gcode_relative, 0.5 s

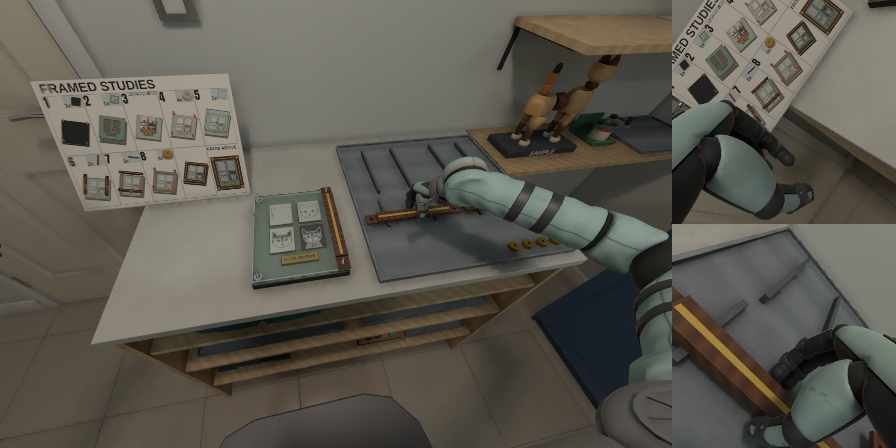R 544 -319 32, 0 0 -100, 100 -1 0, 36, tips 13 15 104, 20 64 106, 5 64 105. L 436 442 177, 0 0 -100, -97 25 0, 11, tips 13 -23 104, 13 -56 105, 6 -36 62. Base. Head -12 42. Camera 140 -16 513, 63 -15 -76, -20 -98 3

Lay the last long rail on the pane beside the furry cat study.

T1 G91 G1 X-0.1 Y0.1 Z-2.4 A0.0 B0.0 C0.0 S24.8
T1 M100 (thumb) -0.1 5.9 0.0
T1 M100 (index) 0.0 -6.2 -0.1
T1 M100 (middle) 0.0 -5.1 0.0
T2 G91 G1 X0.0 Y0.0 Z0.0 A0.0 B0.0 C0.0 S10.3
